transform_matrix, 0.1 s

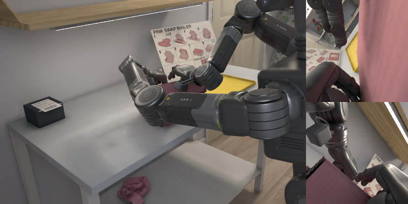R 529 -16 130, 53 -28 -80, 78 -21 59, 84, tips 15 0 125, 23 98 126, 6 99 126, -10 42 58, -21 40 53. L 653 -41 65, 20 -31 -93, 21 94 -27, 0, tips 15 -42 124, 24 -50 125, 6 -50 125, -10 -41 60, -22 -40 54. Base. Camera -207 835 549, 66 -64 -39, -71 -70 -5
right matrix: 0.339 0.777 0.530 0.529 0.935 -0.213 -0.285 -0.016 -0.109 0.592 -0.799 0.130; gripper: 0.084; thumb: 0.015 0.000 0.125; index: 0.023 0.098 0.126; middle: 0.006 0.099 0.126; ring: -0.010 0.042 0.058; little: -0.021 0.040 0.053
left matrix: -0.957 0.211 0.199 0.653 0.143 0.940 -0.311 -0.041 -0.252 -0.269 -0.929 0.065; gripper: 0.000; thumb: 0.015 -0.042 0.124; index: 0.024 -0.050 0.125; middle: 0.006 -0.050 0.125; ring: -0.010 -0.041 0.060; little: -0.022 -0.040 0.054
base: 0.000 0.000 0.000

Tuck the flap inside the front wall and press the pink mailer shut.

right matrix: 0.339 0.779 0.527 0.531 0.935 -0.215 -0.283 -0.017 -0.107 0.589 -0.801 0.129; gripper: 0.067; thumb: 0.015 0.004 0.126; index: 0.023 0.097 0.126; middle: 0.007 0.098 0.126; ring: -0.010 0.042 0.060; little: -0.021 0.040 0.054
left matrix: -0.957 0.214 0.198 0.651 0.146 0.939 -0.311 -0.042 -0.252 -0.269 -0.930 0.065; thumb: 0.015 -0.044 0.123; index: 0.023 -0.048 0.125; middle: 0.005 -0.049 0.125; ring: -0.011 -0.042 0.060; little: -0.021 -0.040 0.055
